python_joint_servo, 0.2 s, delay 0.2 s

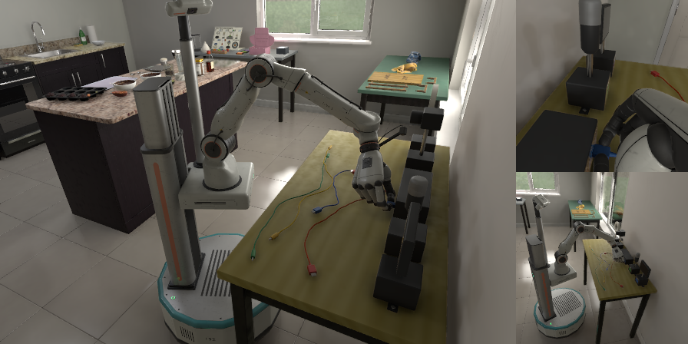R joints 12 27 94 -72 67 130, 680 -301 26, 45 -23 -87, -49 -87 -3, 2, tips 23 50 154, 26 82 157, 9 64 89, -15 61 79, -31 60 72. Torso joints 396. Base. Camera 325 -1231 681, -8 87 -49, 100 7 -4
arm.servo_j([0.208, 0.466, 1.648, -1.257, 1.171, 2.264])
arm.gripper.move(0.002)
arm.move_thumb(0.023, 0.050, 0.154)
arm.move_index(0.026, 0.082, 0.157)
arm.move_middle(0.009, 0.064, 0.089)
arm.move_ring(-0.015, 0.061, 0.079)
arm.move_little(-0.031, 0.060, 0.072)
torso.move(0.396)
base.move(0.000, 0.000, 0.000)

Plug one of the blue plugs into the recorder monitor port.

arm.servo_j([0.207, 0.467, 1.655, -1.263, 1.159, 2.286])
arm.gripper.move(0.004)
arm.move_thumb(0.023, 0.048, 0.154)
arm.move_index(0.025, 0.083, 0.157)
